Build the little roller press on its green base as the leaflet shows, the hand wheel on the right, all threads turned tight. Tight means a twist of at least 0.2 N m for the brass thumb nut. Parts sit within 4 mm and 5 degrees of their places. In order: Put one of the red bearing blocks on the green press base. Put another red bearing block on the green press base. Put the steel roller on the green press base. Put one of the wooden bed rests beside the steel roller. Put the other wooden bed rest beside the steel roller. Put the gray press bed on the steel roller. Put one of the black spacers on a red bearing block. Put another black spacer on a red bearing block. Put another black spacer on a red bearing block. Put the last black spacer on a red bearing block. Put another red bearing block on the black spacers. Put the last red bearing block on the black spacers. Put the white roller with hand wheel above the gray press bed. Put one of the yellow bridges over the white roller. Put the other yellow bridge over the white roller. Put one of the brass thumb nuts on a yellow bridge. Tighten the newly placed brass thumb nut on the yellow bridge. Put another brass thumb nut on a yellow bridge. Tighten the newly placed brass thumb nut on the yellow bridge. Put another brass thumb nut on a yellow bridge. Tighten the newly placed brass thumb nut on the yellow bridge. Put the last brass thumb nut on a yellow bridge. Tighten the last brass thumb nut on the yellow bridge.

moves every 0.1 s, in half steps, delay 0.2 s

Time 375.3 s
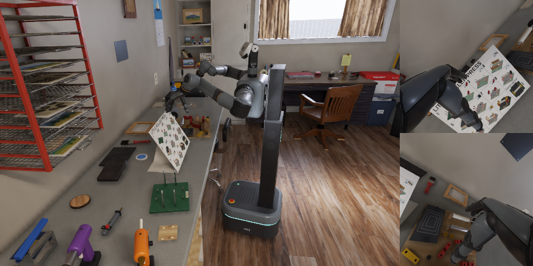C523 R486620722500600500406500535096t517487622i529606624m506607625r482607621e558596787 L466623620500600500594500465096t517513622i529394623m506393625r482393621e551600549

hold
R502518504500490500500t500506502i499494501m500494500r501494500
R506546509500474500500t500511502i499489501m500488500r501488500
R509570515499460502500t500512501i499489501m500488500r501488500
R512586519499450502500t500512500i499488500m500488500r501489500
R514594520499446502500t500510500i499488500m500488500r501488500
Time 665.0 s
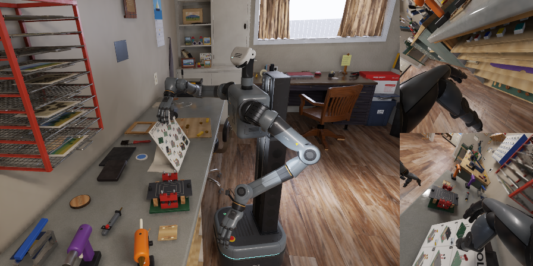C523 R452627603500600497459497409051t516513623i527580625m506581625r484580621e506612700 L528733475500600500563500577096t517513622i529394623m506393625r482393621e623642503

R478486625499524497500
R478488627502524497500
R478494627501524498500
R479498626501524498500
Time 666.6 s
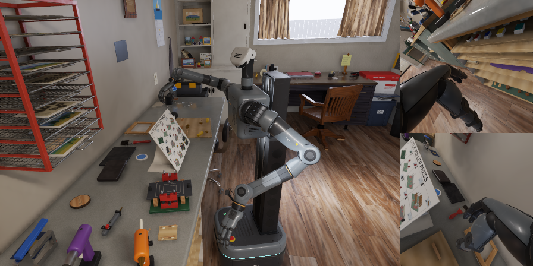C523 R438633711500600497410499457051t516513623i527580625m506581625r484580621e544610716 L528733475500600500563500577096t517513622i529394623m506393625r482393621e623642503

R492560612503524499500
R494566609503524499500
R496572606504524500500
R500578600503524502500
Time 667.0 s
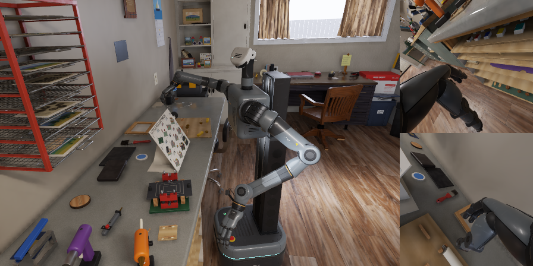C523 R437645736500600498403500474051t516513623i527580625m506581625r484580621e541613715 L528733475500600500563500577096t517513622i529394623m506393625r482393621e623642503

R502586593502522501500
R504592582503522499500
R505590564504520500500
R505584545504516500500
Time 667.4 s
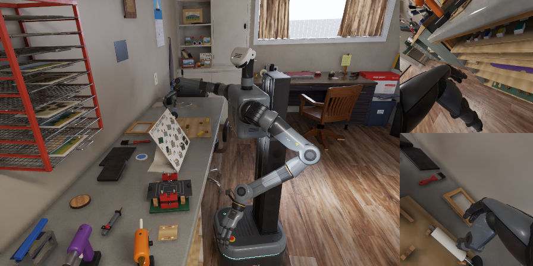C523 R438662757499600499400499491051t516513623i527580625m506581625r484580621e534619713 L528733475500600500563500577096t517513622i529394623m506393625r482393621e623642503

R503572525
R501556510
R499534502500502500500
hold
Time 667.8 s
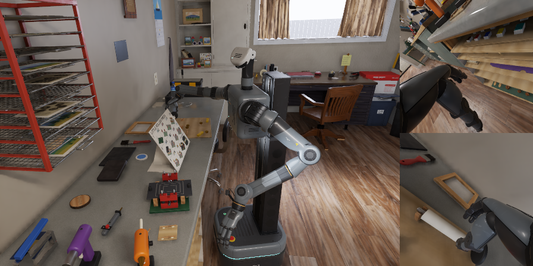C523 R439680766499600500400499500051t516513623i527580625m506581625r484580621e530625710 L528733475500600500563500577096t517513622i529394623m506393625r482393621e623642503

hold
hold
R499524497501498498500
R499546495
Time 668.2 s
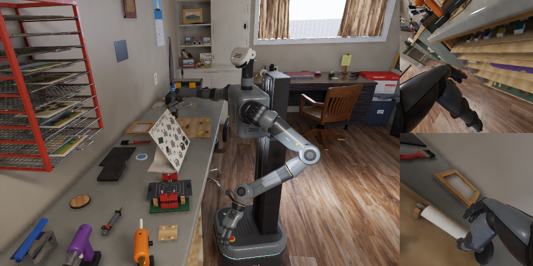C523 R439681766499600500400499501051t516513623i527580625m506581625r484580621e529626710 L528733475500600500563500577096t517513622i529394623m506393625r482393621e623642503

R498548496
R498536499
R501520498
R500506500
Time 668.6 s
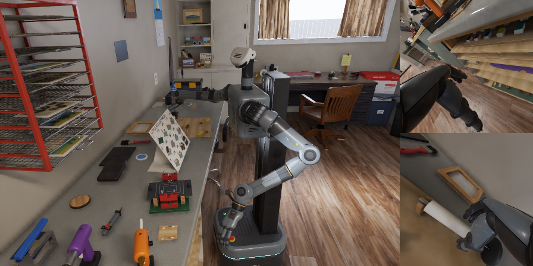C523 R438691765500600500400500500051t516513623i527580625m506581625r484580621e526629707 L528733475500600500563500577096t517513622i529394623m506393625r482393621e623642503

R500500500
hold
Rt500504500i500497499m500497499r500497500
R500498500500502500500t500506500i500495499m500494499r500495500
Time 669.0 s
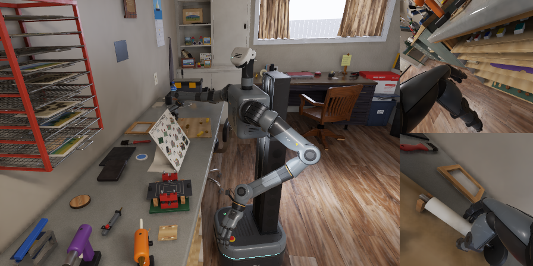C523 R438692765500600500400500500051t516513623i527580625m506581625r484580621e525629707 L528733475500600500563500577096t517513622i529394623m506393625r482393621e623642503

Ri500495500m500495500
R500500500t500504500i500496500m500496500r500495500
R500500500500498500500t500504500i500496500m500496500r500495500
Ri500495500m500495500r500495500
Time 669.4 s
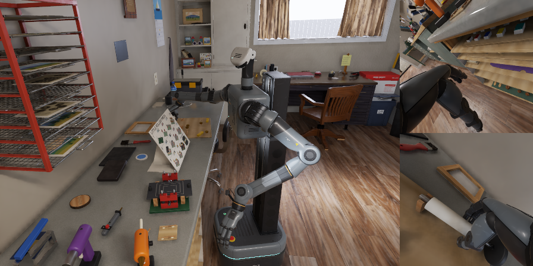C523 R438691765500600500400500501040t517519623i526575625m506575624r485575621e526629707 L528733475500600500563500577096t517513622i529394623m506393625r482393621e623642503

Rt500504500m500495500r500495500
Rt500504500i500496500m500496500r500496500
Rt500504500i500495500m500495500r500496500
Rt500504500m500495500r500498500
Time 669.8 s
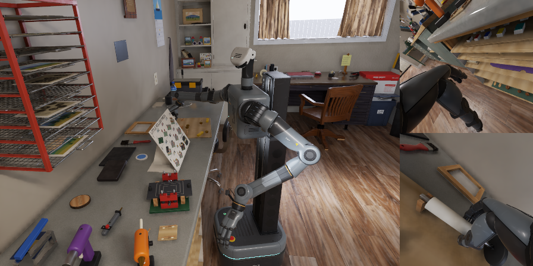C523 R438691765500600500400500500031t517522624i526570625m506570624r485570621e525629707 L528733475500600500563500577096t517513622i529394623m506393625r482393621e623642503

Rt500501500i500499500m500501500r500500501
Rt501513497i500495498m500498499r500498500
Rt503525492i499488496m500494497r500496499
Rt504532488i499483494m500491496r500494498
Rm500491497
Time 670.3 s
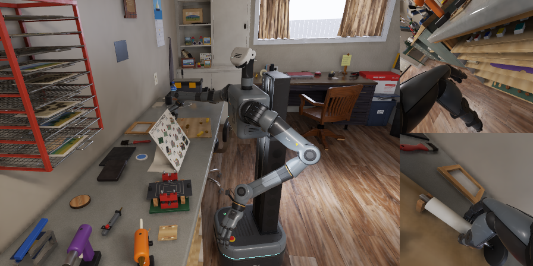C523 R438691765500600500400500500026t516525623i525568624m506568625r486569621e525629707 L528733475500600500563500577096t517513622i529394623m506393625r482393621e623642503

Ri499482495m500490497
R500496500
R500488500
R500480500
R500466500e512484512
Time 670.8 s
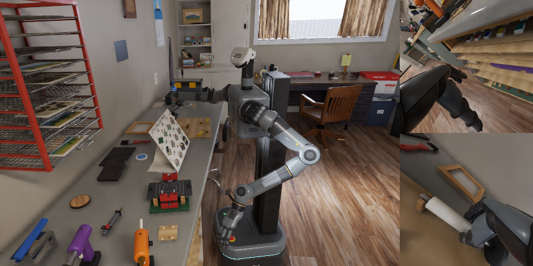C523 R438692765500600500400500500024t517527623i525567625m506568624r486568621e526629707 L528733475500600500563500577096t517513622i529394623m506393625r482393621e623642503

R500456500e513478513
R501446498
R501446498
R500464500
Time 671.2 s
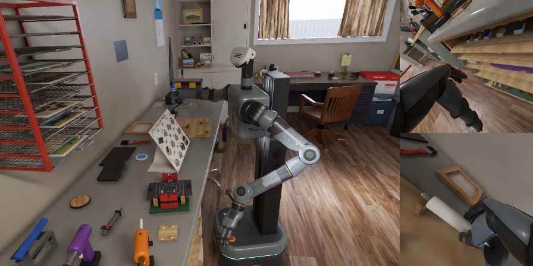C523 R438684765500600500400500500024t517527623i525567625m506568624r486568621e529626709 L528733475500600500563500577096t517513622i529394623m506393625r482393621e623642503

hold
hold
hold
R501492498
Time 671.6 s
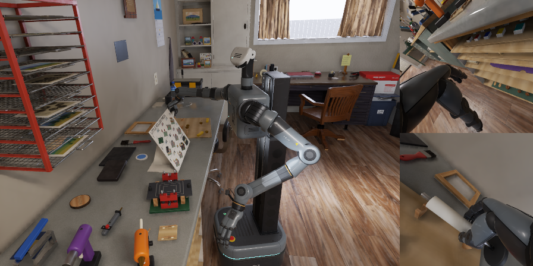C523 R438681766500600500400500500024t517527623i525567625m506568624r486568621e529624710 L528733475500600499563500577096t517513622i529394623m506393625r482393621e623642503

R502490497
R502488497
hold
hold
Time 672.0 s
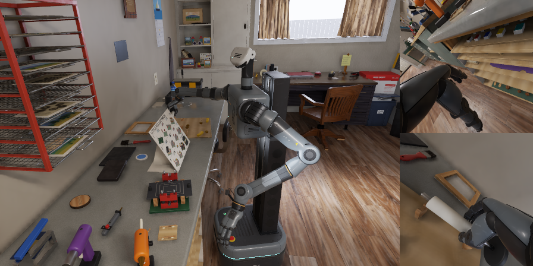C523 R438680765500600500400500500024t517527623i525567625m506568624r486568621e530624710 L528733475500600500563500577096t517513622i529394623m506393625r482393621e623642503

hold
R493468481t502529489
R487444459
R480428436
R477426418
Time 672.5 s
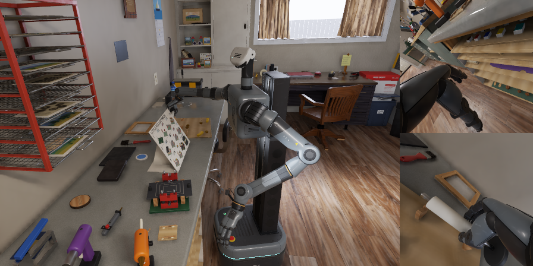C523 R437677763500600500400500500024t517527623i525567625m506568625r486568621e533623712 L528733476500600499563500577096t517513622i529394623m506393625r482393621e623642503

R473422406500498500500
R474424400
R476426397
R479428396
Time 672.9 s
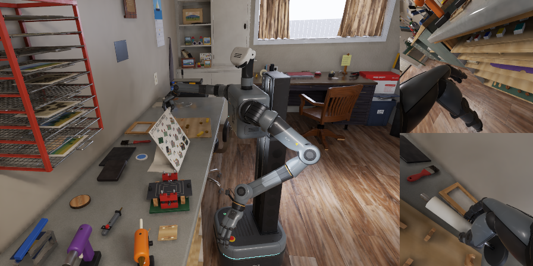C523 R430660742501600501400501500024t517527623i525567625m506568625r486568621e539617714 L528733475500600499563500577096t517513622i529394623m506393625r482393621e623642503

R481428392497498501500e496470502
R484428392e490470501
R487434391500498500500e487472499
R490436390500498500500e480472497
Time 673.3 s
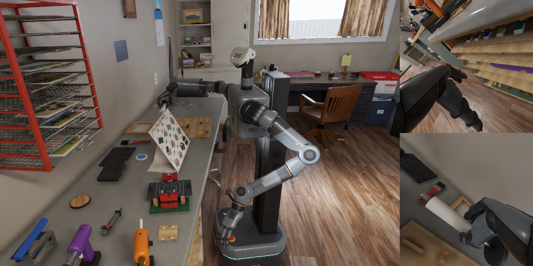C523 R426645719501600500400501499024t517527623i525567625m506568625r486568621e539611715 L528733475500600499563500577096t517513622i529394623m506393625r482393621e623642503

R493436388500498500500e477474495
R495438385e470482491
R498440384500498500500e463486491
R500444385
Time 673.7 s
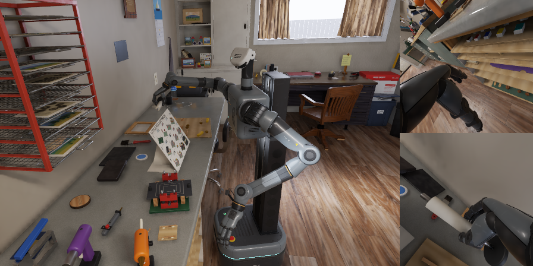C523 R424633694501600501400501498024t517527623i525567625m506568625r486568621e533606714 L528733475500600500563500577096t517513622i529394623m506393625r482393621e623642503

R504448383499498502500
R506450382499498502500
R512452381500498500500
R515456380
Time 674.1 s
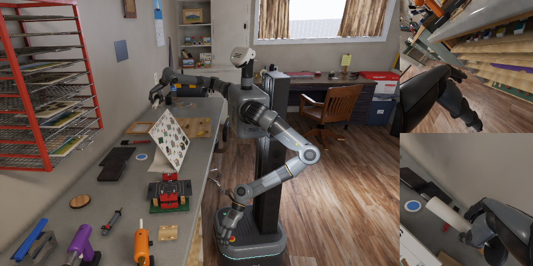C523 R424624672501600501400501497024t517527623i525567625m506568625r486568621e523606711 L528733475500600500563500577096t517513622i529394623m506393625r482393621e623642503

R518460378500496500500
R520464379
R523470378
R526476377499498502500
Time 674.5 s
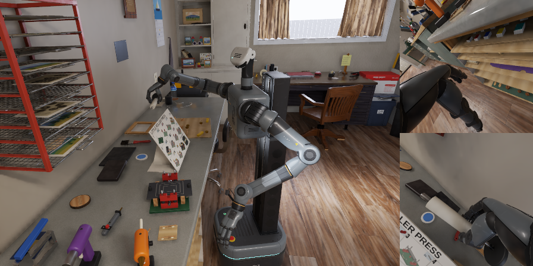C523 R426616645501600501400501496024t516527623i525567625m506568625r486568621e508607702 L528733475500600499563500577096t517513622i529394623m506393625r482393621e623642503

R528482377
R532486379e440494433
R535494378500498500500e445494429
R536500379e450480428
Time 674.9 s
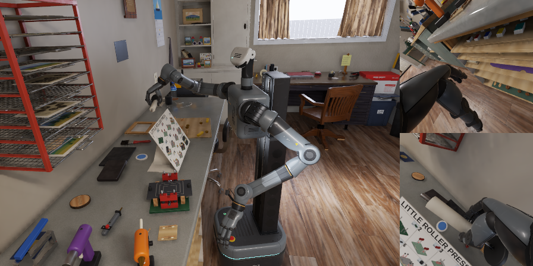C523 R431612619501600500400501495024t517527623i525567625m506568625r486568621e493607688 L528733475500600500563500577096t517513622i529394623m506393625r482393621e623642503

R535508381500498500500e459470433
R537514382e461472425
R538522385498498499500e469472425
R537526386497498501500e474478421
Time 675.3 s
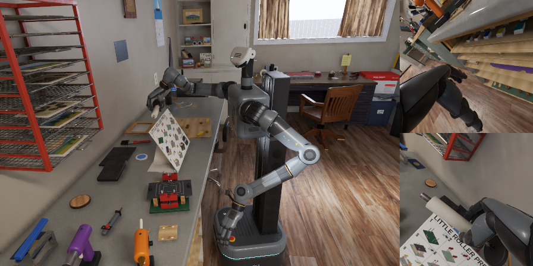C523 R438615592501600501400501494024t516527623i525567625m506568625r486568621e483602672 L528733475500600500563500577096t517513622i529394623m506393625r482393621e623642503

R537536389499498502500e475498414
R536542391e484508408
R534550394500498500500e488512408
R532556398e495516412 Le499500497
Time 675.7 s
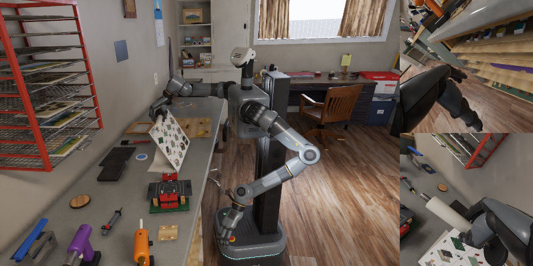C523 R446622566501600501400501493024t516527623i525567625m506568625r486568621e478601653 L528733475500600500563500577096t517513622i529394623m506393625r482393621e623642503

R530562401499498502500e502520412
R527568406e507520415
R524576411e513526421
R519584415e518530424
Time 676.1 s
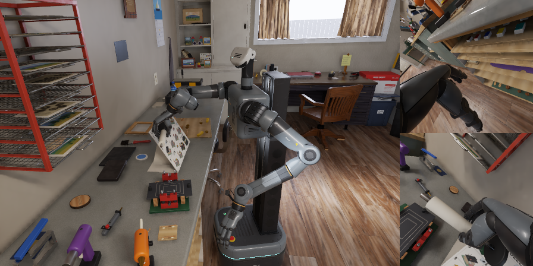C523 R452636543500600501400501492024t516527623i525567625m506567625r486568621e478604633 L528733475500600500563500577096t517513622i529394623m506393625r482393621e623642503

R515588422497498501500e522532434
R511594436e524536442
R506590459e521538461
R502584482e515536479
